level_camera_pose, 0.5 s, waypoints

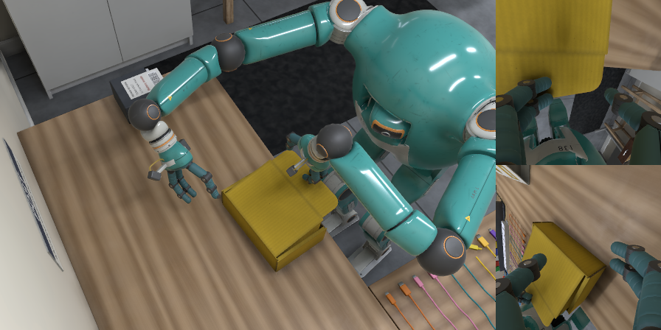R -91 1075 608, 52 73 -44, -67 67 32, 79, tips 0 -49 145, 12 48 146, -12 48 146. L 150 1051 692, -18 90 40, -59 -42 69, 65, tips 0 42 146, 12 -41 146, -12 -40 147. Base. Camera 1199, 2 84 54, 100 -2 0
R477769402552573456433567532079t500500500i500500500m500500500 L537763423482590540441458569065t500500500i500500500m500500500 B500500500

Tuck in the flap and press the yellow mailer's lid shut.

R503776385565572474427568504080 L540774425481590539442458570065m500499500
